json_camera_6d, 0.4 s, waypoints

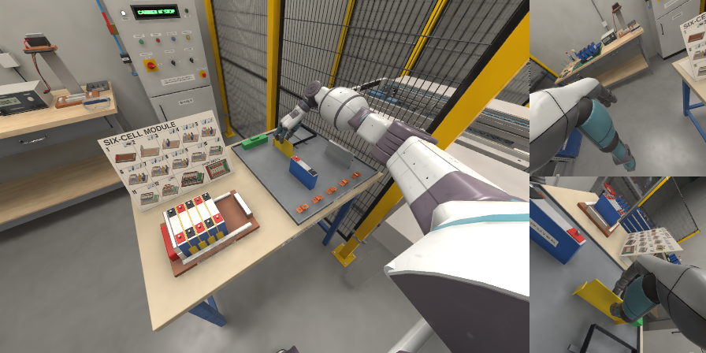R 101 -196 918, -20 54 82, -83 34 -43, 18, tips 22 39 153, 30 77 155, 6 77 154. L -627 205 202, 0 69 72, 74 48 -46, 119, tips 21 13 152, 30 -130 154, 6 -130 154. Base. Head -28 46. Camera 618, 0 -70 -72
{"right": {"position": [0.101, -0.196, 0.918], "rotation": [0.514, 0.770, -0.378, -0.833, 0.343, -0.434], "gripper": 0.018, "thumb": [0.022, 0.039, 0.153], "index": [0.030, 0.077, 0.155], "middle": [0.006, 0.077, 0.154]}, "left": {"position": [-0.627, 0.205, 0.202], "rotation": [0.669, -0.538, 0.513, 0.743, 0.484, -0.462], "gripper": 0.119, "thumb": [0.021, 0.013, 0.152], "index": [0.030, -0.130, 0.154], "middle": [0.006, -0.130, 0.154]}, "base": [0.000, 0.000, 0.000], "head": [-0.488, 0.802]}

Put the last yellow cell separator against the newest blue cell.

{"right": {"position": [0.101, -0.194, 0.920], "rotation": [0.515, 0.770, -0.378, -0.833, 0.344, -0.433], "gripper": 0.013, "thumb": [0.022, 0.042, 0.153], "index": [0.030, 0.073, 0.154], "middle": [0.006, 0.075, 0.154]}, "left": {"position": [-0.627, 0.206, 0.202], "rotation": [0.669, -0.538, 0.512, 0.743, 0.484, -0.462], "gripper": 0.119, "thumb": [0.021, 0.013, 0.152], "index": [0.030, -0.130, 0.154], "middle": [0.006, -0.130, 0.154]}, "base": [0.000, 0.000, 0.000], "head": [-0.488, 0.802]}
